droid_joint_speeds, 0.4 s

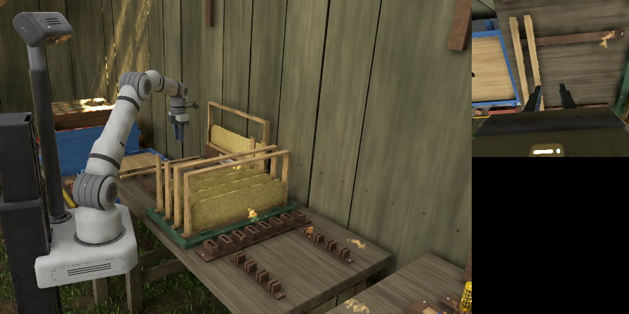R joints -53 38 70 0 72 37, 443 514 178, 0 0 -100, 28 -96 0, 35. Torso joints 400. Base. Camera 65 -1247 748, 33 88 -34, 94 -34 3

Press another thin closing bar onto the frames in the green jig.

[-0.11, 0.24, -0.37, 0.00, 0.13, 0.11, 0.68, 0.000, 0.000, 0.000, 0.000]
